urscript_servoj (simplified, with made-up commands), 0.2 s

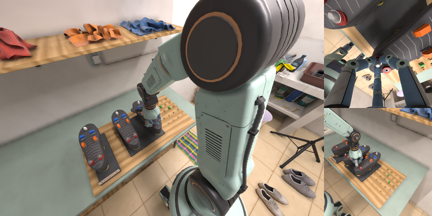R joints 1 7 126 0 41 65, 357 -7 176, 0 0 -100, 39 -92 0, 13, tips 0 -14 147, 13 5 146, -15 7 146. Torso joints 285. Base. Camera 35 164 714, 53 -40 -75, -60 -80 0
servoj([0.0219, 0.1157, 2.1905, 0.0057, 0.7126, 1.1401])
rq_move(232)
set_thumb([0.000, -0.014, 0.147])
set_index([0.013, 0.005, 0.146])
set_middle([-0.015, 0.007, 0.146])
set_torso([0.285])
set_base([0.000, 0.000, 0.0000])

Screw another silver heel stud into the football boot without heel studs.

servoj([0.0300, 0.1165, 2.1892, 0.0100, 0.7126, 1.5739])
rq_move(255)
set_thumb([0.001, 0.001, 0.140])
set_index([-0.005, 0.002, 0.137])
set_middle([-0.001, -0.003, 0.138])
set_base([0.000, 0.000, 0.0001])
